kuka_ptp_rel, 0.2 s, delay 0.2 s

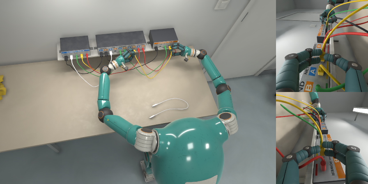R joints 76 46 -24 66 139 -55 -79, 692 -93 194, 28 96 6, -3 -5 100, 5, tips 0 -12 130, 12 8 130, -12 12 131. L joints 68 49 -14 70 138 -53 -78, 695 163 195, 40 -91 12, 5 -11 -99, 5, tips 0 13 131, 12 -8 132, -12 -11 132. Torso joints 362. Base. Camera -144 434 1347, 42 -18 -89, -21 -97 10

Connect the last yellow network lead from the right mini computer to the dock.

R: PTP_REL {A1 0.15, A2 -0.07, A3 0.02, A4 -0.32, A5 -0.02, A6 -0.18, A7 -0.07}
R: GRIP(0.0)
L: PTP_REL {A1 0.22, A2 -0.17, A3 -0.03, A4 -0.41, A5 -0.06, A6 -0.16, A7 -0.13}
L: GRIP(0.0)
L: SET_thumb({thumb_x 0.0, thumb_y -3.5, thumb_z -4.5})
L: SET_index({index_x 0.0, index_y 3.5, index_z -3.0})
L: SET_middle({middle_x 0.0, middle_y 3.5, middle_z -3.5})
